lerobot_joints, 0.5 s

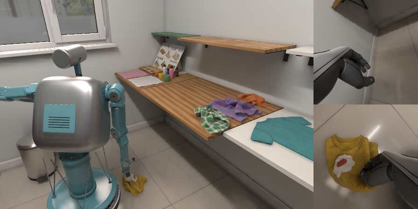R joints 32 1 -56 4 121 0 80, 291 -216 104, 57 38 -73, -59 -43 -68, 0, tips 24 52 118, 23 59 124, 5 38 99. L joints 58 86 -65 143 26 -46 60, 467 262 575, 1 -5 -100, -94 33 -3, 23, tips 15 -28 124, 21 -67 126, 4 -66 125. Torso joints 5. Base. Camera -920 -610 1328, 91 10 -41, 10 -100 -2
{"right_j1.pos": 31.7, "right_j2.pos": 0.7, "right_j3.pos": -56.4, "right_j4.pos": 3.8, "right_j5.pos": 121.2, "right_j6.pos": -0.2, "right_j7.pos": 80.3, "right_grip.pos": 0, "right_thumb_x.pos": 24.3, "right_thumb_y.pos": 52.5, "right_thumb_z.pos": 117.8, "right_index_x.pos": 23.2, "right_index_y.pos": 58.7, "right_index_z.pos": 124.3, "right_middle_x.pos": 5.2, "right_middle_y.pos": 37.6, "right_middle_z.pos": 99.2, "left_j1.pos": 58.4, "left_j2.pos": 85.6, "left_j3.pos": -65.2, "left_j4.pos": 142.9, "left_j5.pos": 25.9, "left_j6.pos": -45.7, "left_j7.pos": 60.2, "left_grip.pos": 24, "left_thumb_x.pos": 15.3, "left_thumb_y.pos": -28.0, "left_thumb_z.pos": 123.9, "left_index_x.pos": 21.1, "left_index_y.pos": -66.6, "left_index_z.pos": 125.6, "left_middle_x.pos": 4.3, "left_middle_y.pos": -66.1, "left_middle_z.pos": 124.8, "t1.pos": 5.4, "forward.pos": 0.0, "left.pos": 0.0, "turn_left.pos": 0.0}

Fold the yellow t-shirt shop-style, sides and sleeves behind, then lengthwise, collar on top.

{"right_j1.pos": 31.2, "right_j2.pos": 2.9, "right_j3.pos": -55.9, "right_j4.pos": 6.6, "right_j5.pos": 121.2, "right_j6.pos": -3.4, "right_j7.pos": 80.1, "right_grip.pos": 0, "right_thumb_x.pos": 21.3, "right_thumb_y.pos": 66.1, "right_thumb_z.pos": 109.9, "right_index_x.pos": 20.3, "right_index_y.pos": 40.8, "right_index_z.pos": 116.2, "right_middle_x.pos": 5.4, "right_middle_y.pos": 33.6, "right_middle_z.pos": 93.6, "left_j1.pos": 58.5, "left_j2.pos": 85.5, "left_j3.pos": -65.2, "left_j4.pos": 142.9, "left_j5.pos": 26.0, "left_j6.pos": -45.8, "left_j7.pos": 60.1, "left_grip.pos": 24, "left_thumb_x.pos": 15.4, "left_thumb_y.pos": -27.7, "left_thumb_z.pos": 124.0, "left_index_x.pos": 21.0, "left_index_y.pos": -66.5, "left_index_z.pos": 125.6, "left_middle_x.pos": 4.3, "left_middle_y.pos": -66.3, "left_middle_z.pos": 124.9, "t1.pos": 5.5, "forward.pos": 0.5, "left.pos": -0.8, "turn_left.pos": 0.0}
